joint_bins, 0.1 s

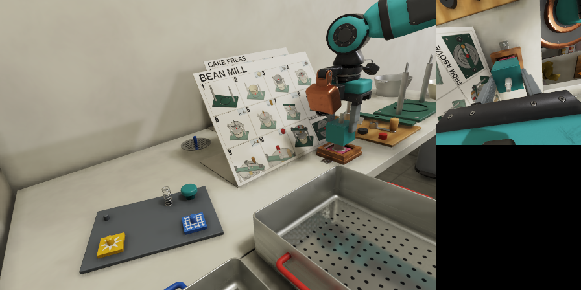R joints 40 -17 123 0 74 -71, 378 -266 90, 0 0 -100, -51 86 0, 52. Camera 712 349 343, 0 -92 -40, -99 5 -11

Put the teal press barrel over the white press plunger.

128 128 128 128 127 128 96
